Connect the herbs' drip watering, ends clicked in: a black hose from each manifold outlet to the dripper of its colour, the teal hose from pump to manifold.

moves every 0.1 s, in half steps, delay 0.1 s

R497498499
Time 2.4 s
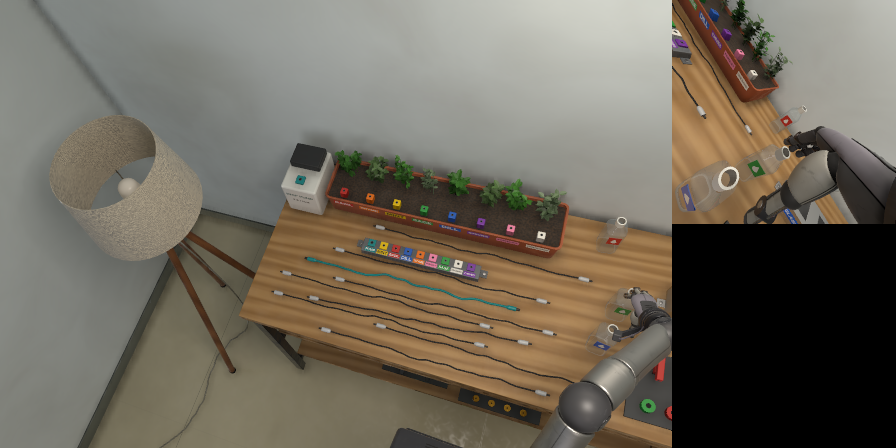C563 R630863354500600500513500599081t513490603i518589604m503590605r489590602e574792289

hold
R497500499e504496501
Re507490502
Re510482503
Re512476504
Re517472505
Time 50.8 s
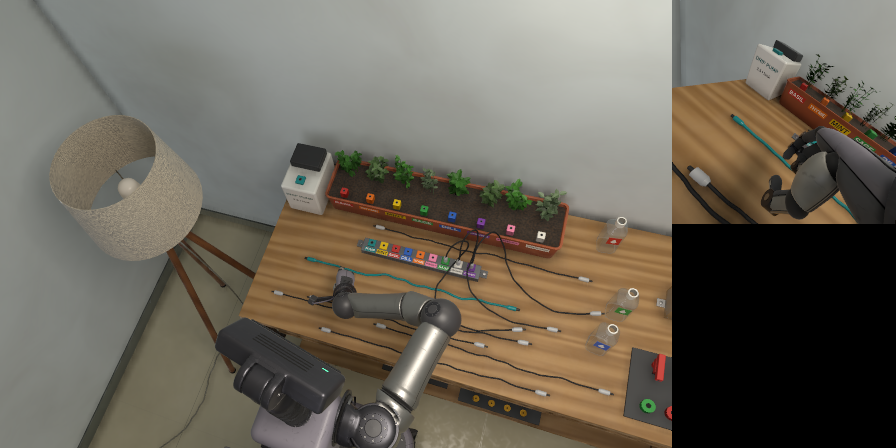C563 R441895394465593511524497597014t514520590i514559591m506536562r492534555e512818343

R430552484504504535500
R442562493502502522500
R458562500
R475546501
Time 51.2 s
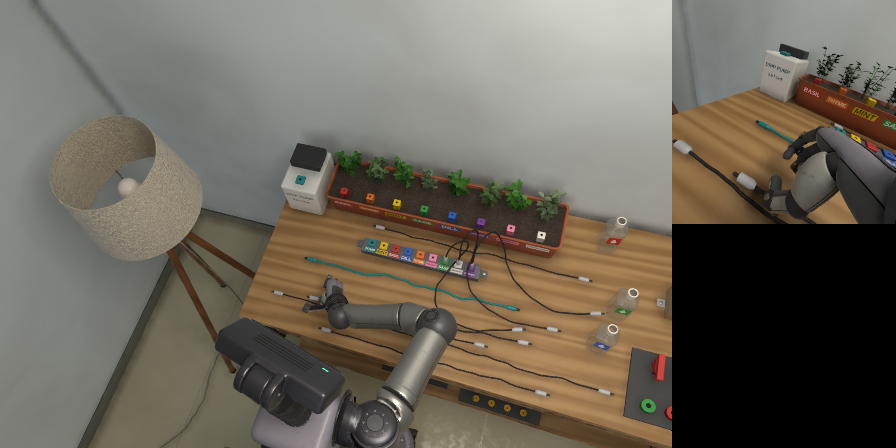C563 R429903392449585514526500597014t514520590i514559591m506536562r492534555e511832342

R488526500
hold
hold
R500500500
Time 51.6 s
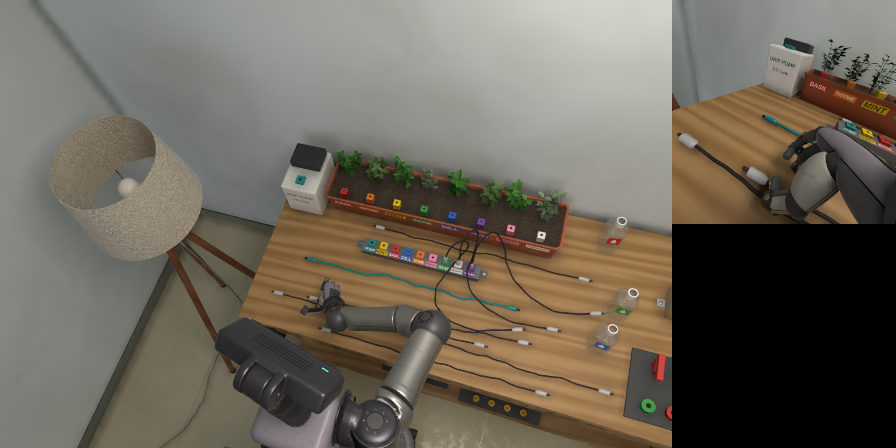C563 R427908392448584514526500597014t514520590i514559591m506536562r492534555e507837342

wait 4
R500500500
hold
hold
R487514498501502502500t500502500i500498500
R474526499t501511497i501490497m500500499r500500498
R466536497t500503499i500498499m500500501r500499500
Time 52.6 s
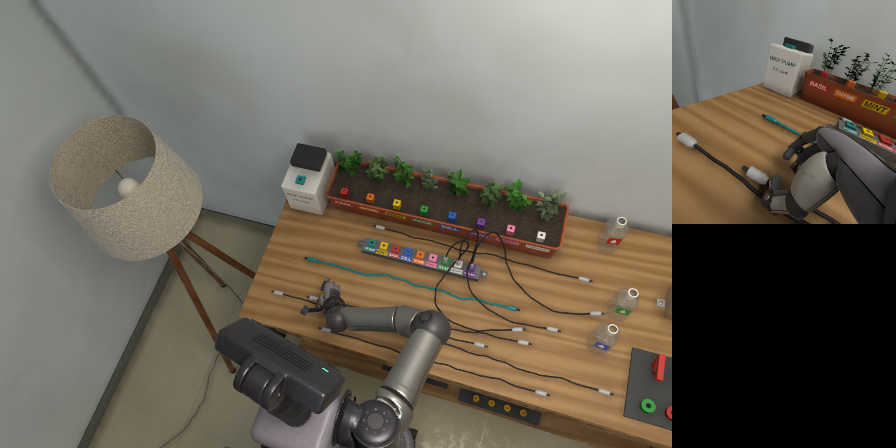C563 R427909392448584514526500597013t514521590i514557591m506536562r492534555e507838342

R468536498t502511496i502491496m500500499r500500499
R477534497t500497502i499503502m500500501r500500501
R487528498t500501500i500496500m500500499r500501500e488528496
R495518499t500494502i499505503m500500501r500500501e495520496
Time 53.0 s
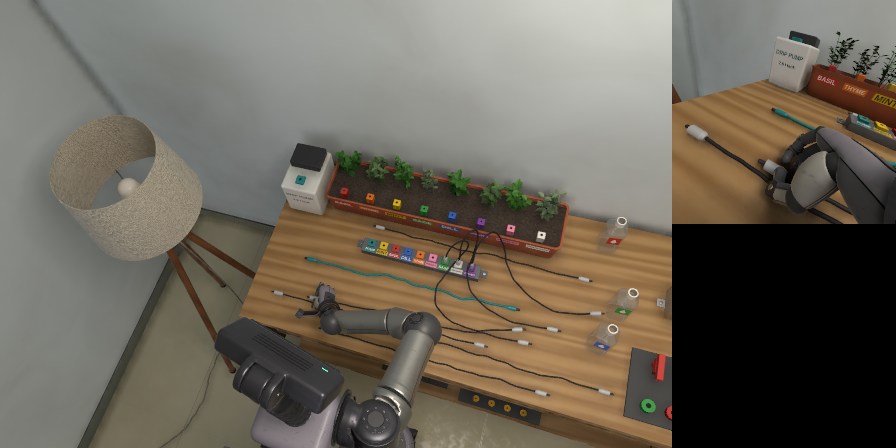C563 R422915392447584514526500596003t515528589i515552590m506536562r492534555e502843343

hold
R499504498t500496502
Rt499496502
Rt499496502
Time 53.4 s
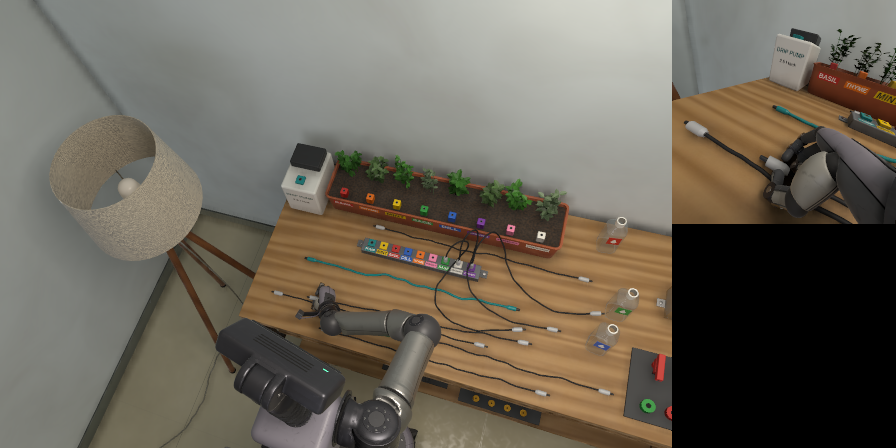C563 R422916392447584515526500596007t515526589i515555592m506536562r492534556e502845343

Rt499495503
Rt498486503i499508500
R496504493t497480503i499510500
R496504489t496480501
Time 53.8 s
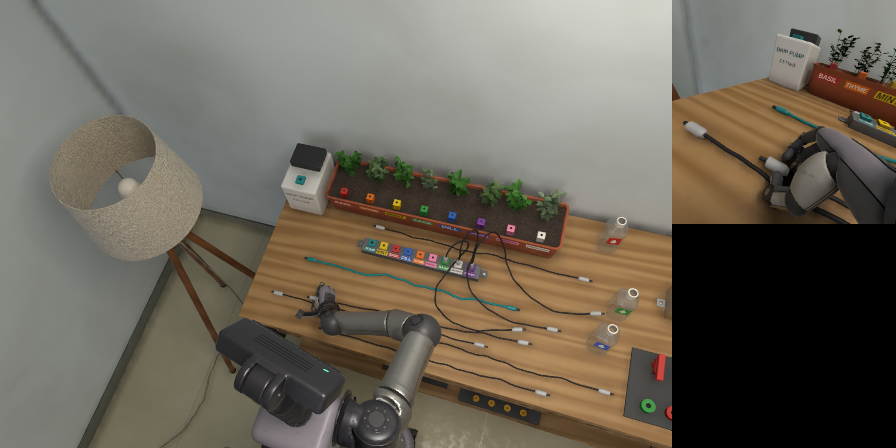C563 R422916392447584515527500596014t515522590i514559592m506536562r492534556e502845343

R493504485t495484499
R494504483
R494504483
R495504484t497496498
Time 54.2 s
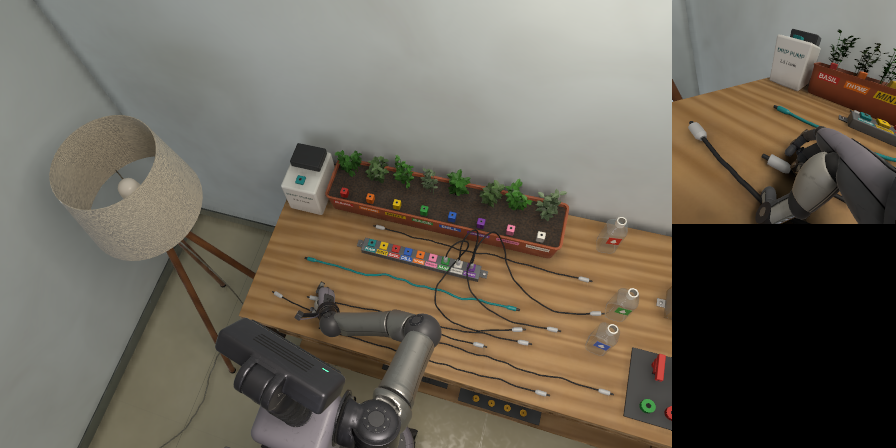C563 R421916391447584514526500596031t514507592i514565592m506536562r492534556e502845343

R496502486t498499498
R496498489t498500497
R498490492t499501497
R497486495t500502497
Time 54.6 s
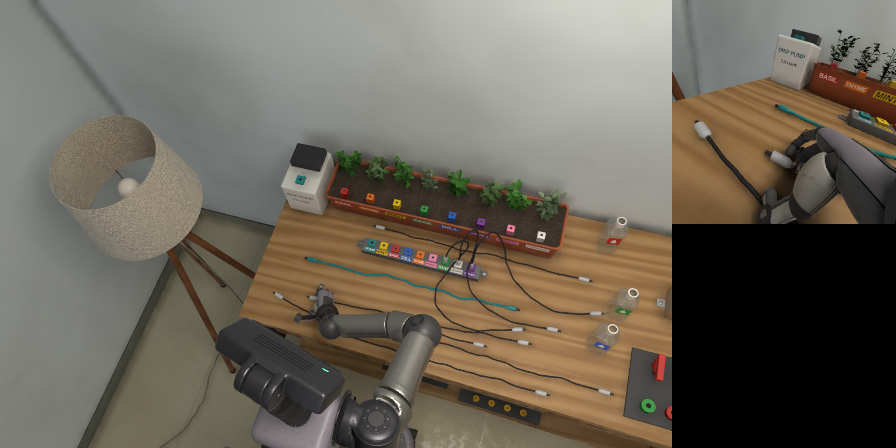C563 R421916389447584514526500596031t512507591i514565592m506536562r492534556e502845342

R499488498t501503498
Rt502503499
hold
Rt501501500
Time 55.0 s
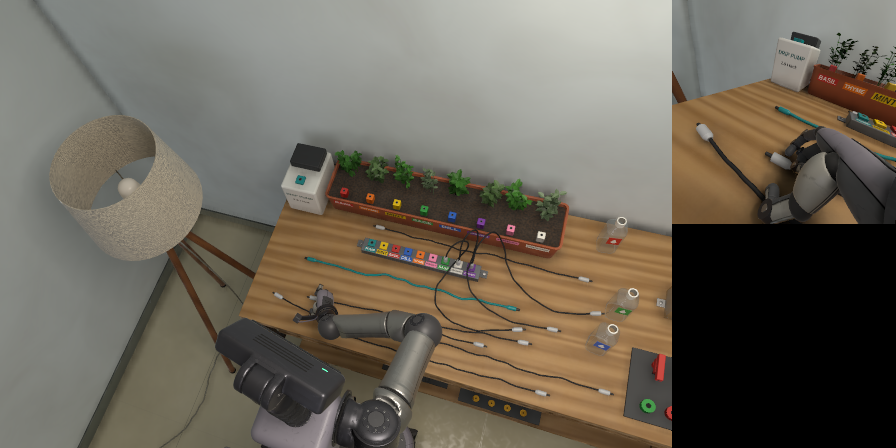C563 R421914389447584514526500596026t513512590i514565592m506536562r492534556e502844343

hold
R500498500t500503501i500495500
R502498508t500511500
R503498517t501511500i501495500
R505498520i501495500
R503500517i501495500
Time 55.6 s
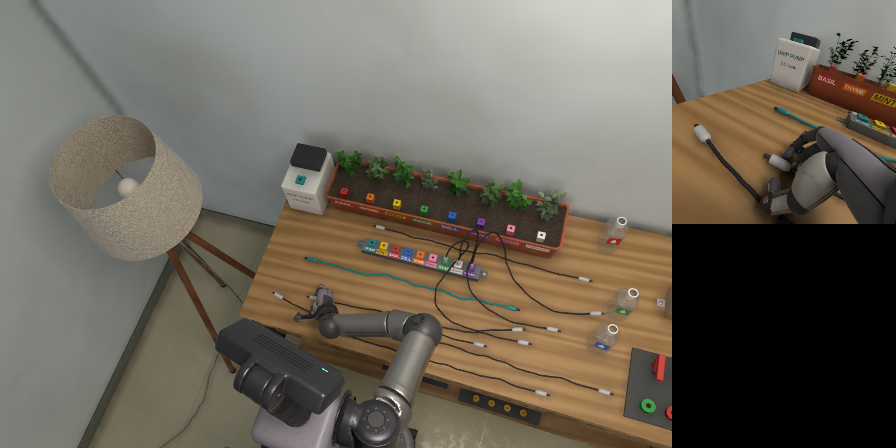C563 R421914390447584515527500596016t514520591i514561592m506536562r492534556e502844343

R502506511t500498499i501494498m500500499r500500499
R500512504t499496500i500498500m499500500r500501500
R498516501t500499500i500498500r500501500
R498514501t500509497i501490496m500500499r500500499
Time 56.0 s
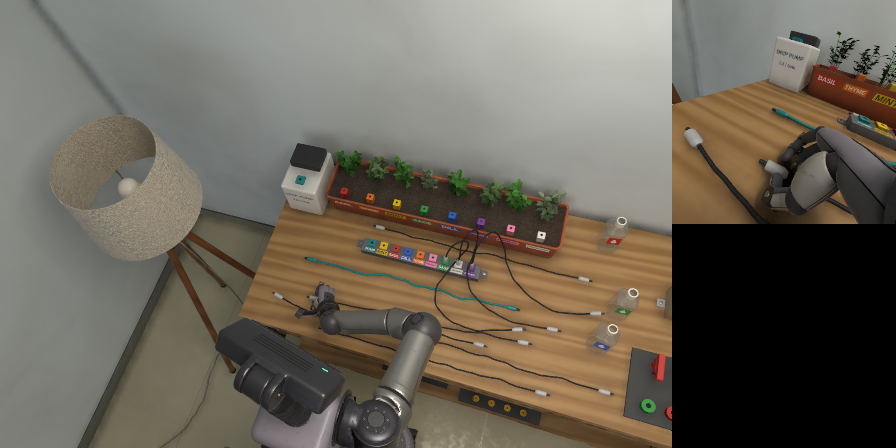C563 R422915392447584514526500596011t514522590i515555591m505536562r492534555e502844343

R497512499t500502500i499500500m500501500r500499500
R499508498
Rm500500501r500500501
hold
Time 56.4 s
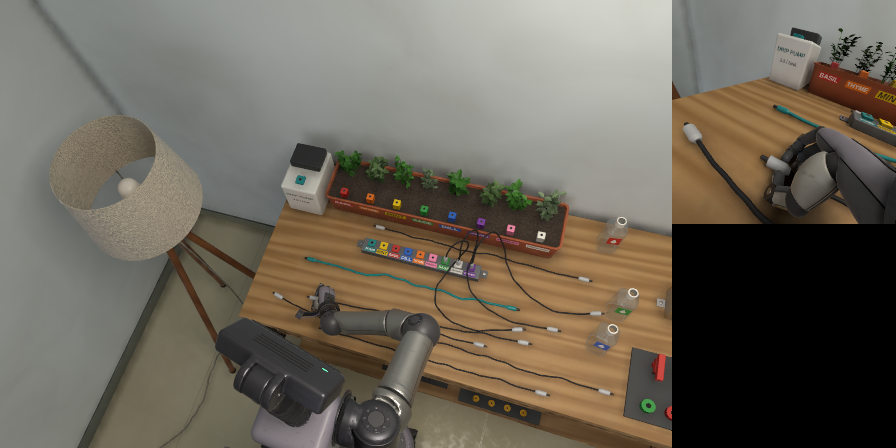C563 R422917392447584514526500596007t514525590i515553591m505537562r492534555e501845343

Rt500499501i500501501
Rt500499501
Ri500501501
hold
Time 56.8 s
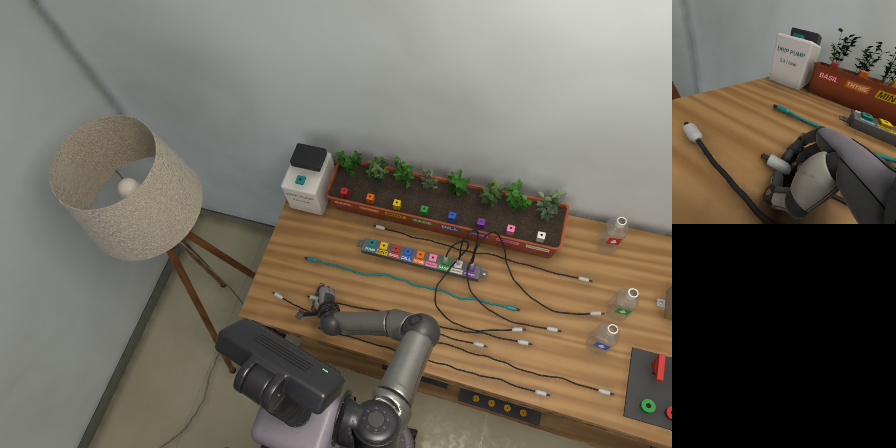C563 R422917392447584515526500596009t515524590i515555591m505536562r492534556e501845343

Rt500504500i500496500
R500500500i500495500
Rt500504500
Ri501495500
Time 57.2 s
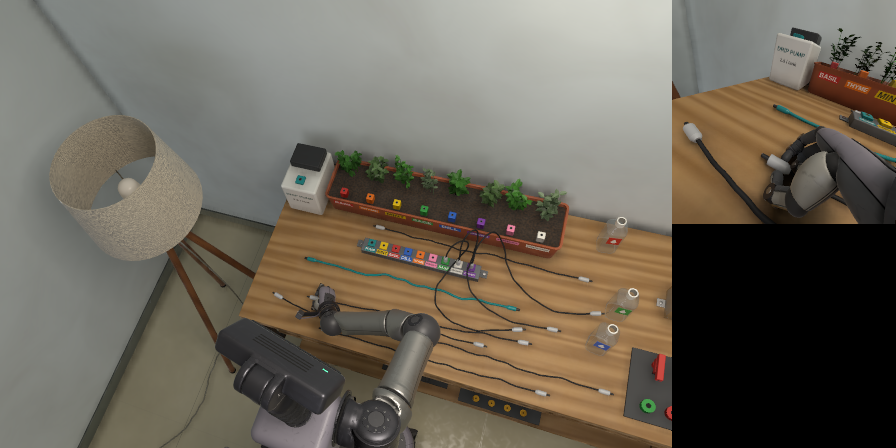C563 R422917392447584515526500596005t515526590i515552592m505536562r492534556e501845343

R500492500t500498500i500499500
R503468501500500496500t500505497i501493496m500500499r500500499
R507442503500498488500t501512494i502488493m500500497r500500497e510454513
R517426506497496476500t501509496i502491496
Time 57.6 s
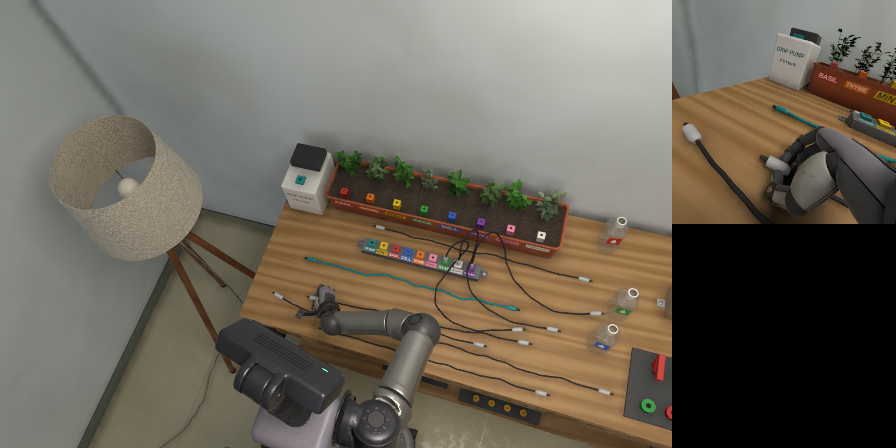C563 R422916392448584514527500596004t515527590i515549592m505536562r492534555e502844343

R527426510496496465500t501506498i501494498m500500497
R533428513495494456500i501494497m500500497r500500498
R536432513494494455500r500500498
R539434514494494452500m500500497r500500498
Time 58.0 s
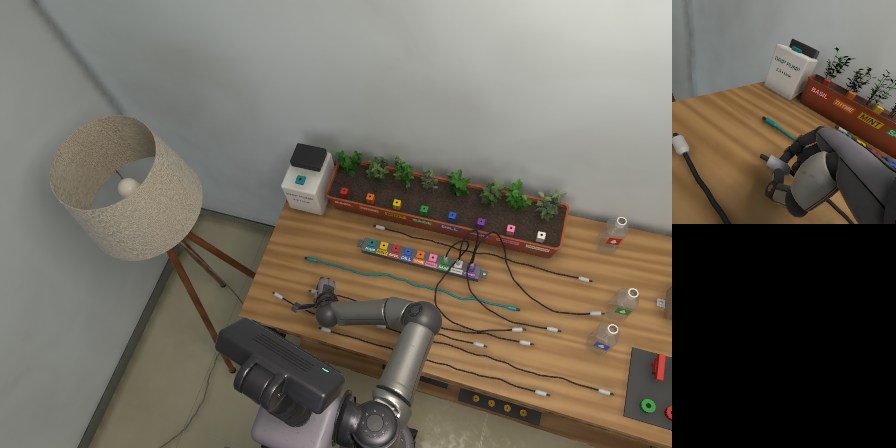C563 R426904394462592512524497597002t515528590i515548591m505536558r492534552e502831347

R539436514494494452500
R537436515494494452500t500506497m500500497r500500498e479426508
R537436515493494453500
R536436513493494453500
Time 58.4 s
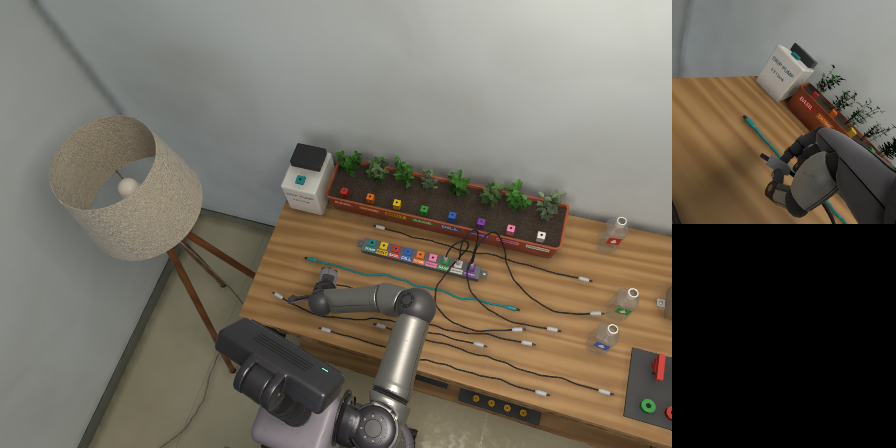C563 R434894396488599508520495598002t515528590i515548591m505536555r492534550e498816350

R536436513494494452500m500501499r500501498
R536438513494494452500
R539438514494496452500
R539440514494496452500
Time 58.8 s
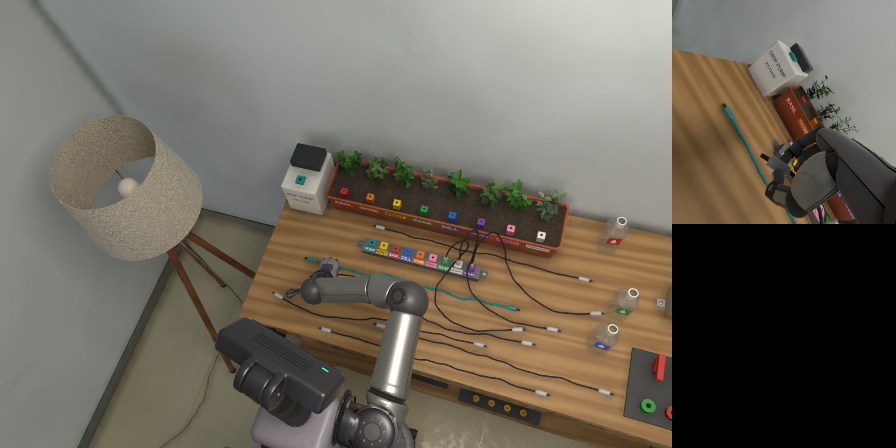C563 R441883398514599504515494599002t515528590i515548591m505537553r492535548e494805350

R544446515494494452500m500501499r500501499
R552454517493494453500
R566466521493494453500
R580482524496494454500
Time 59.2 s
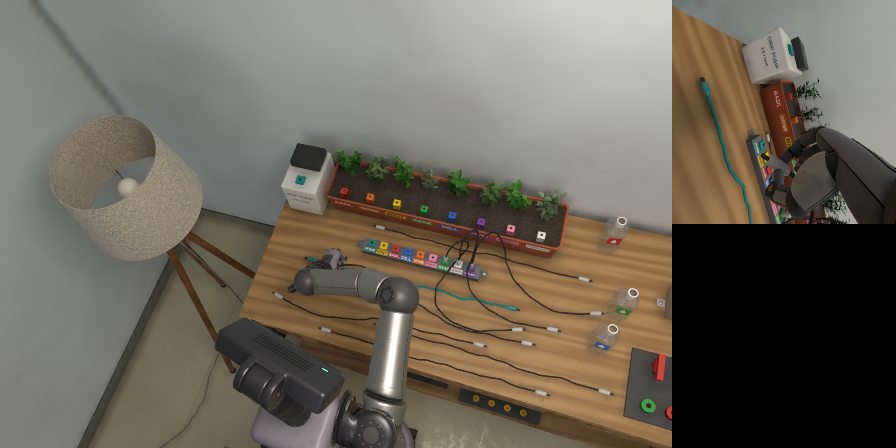C563 R449874401540591502510494599003t515528590i515548591m505538553r492536547e490797349

R596498528496494454500
R607518531495496456500e512510500
R616532533496496458500
R620544533496496463500
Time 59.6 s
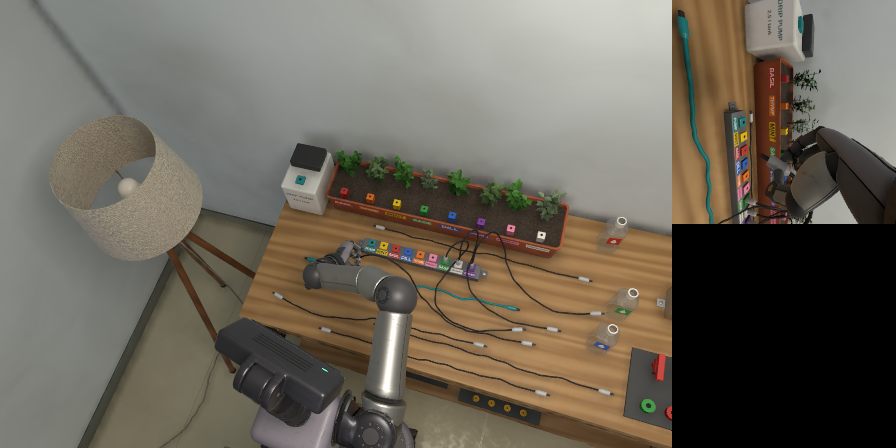C563 R465872406563578501505495600003t515528590i515548591m505538552r492536547e489795348

R620550533496496465500
R620552533497496467500
R619554531498496469500t501507497
R619554531498496469500t501509496i502492496
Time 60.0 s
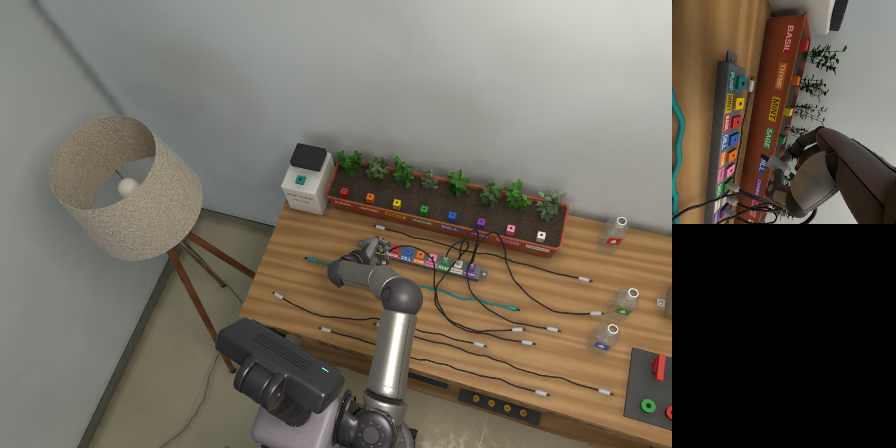C563 R486880411577563500502497600003t515528590i515548591m505538552r492536547e492801349

R614554530497496472500t501511495i502490495
R604554526497496476500t501512494i502489494e520558502
R590554521499496482500t502513493i502488492
R571554513498498489500t502515492i502487491
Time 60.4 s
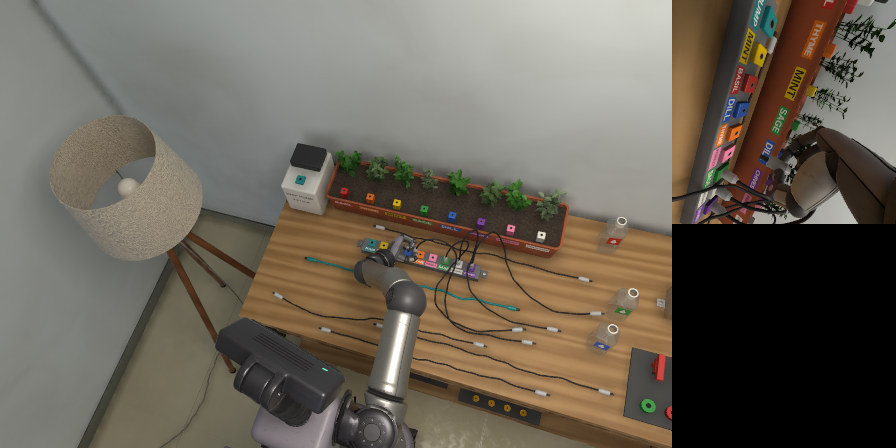C563 R505889416587550500500499600002t514528590i516548591m505538552r492536547e494809350

R552548509t502512493i502489493
R528532504t502511495i502490495
R513516502t501506497i500495497r500501500
hold
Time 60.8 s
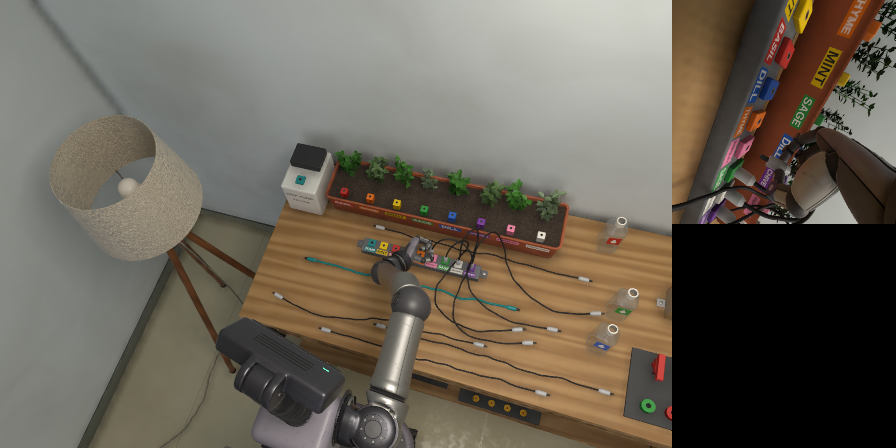C563 R516897418589546501499500600002t514528590i518548591m505538552r492536547e496817350

hold
hold
hold
hold
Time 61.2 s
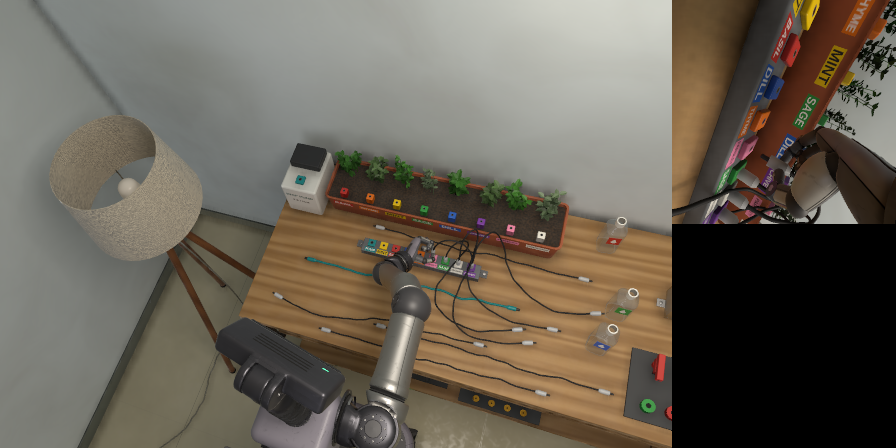C563 R516898418589546501499500600003t514528590i515548591m505538552r492537547e496818350

hold
hold
R496502498504500495500
R496508498507500491500
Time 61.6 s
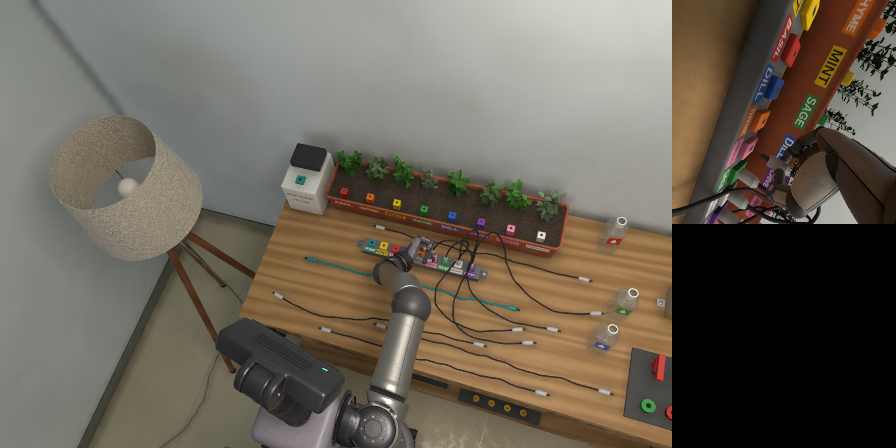C563 R516898418589546501499500600003t514528590i515548591m505538552r492537547e496818350

R495514499507500491500
R496518500505500492500
R497518499504500495500
R499516498
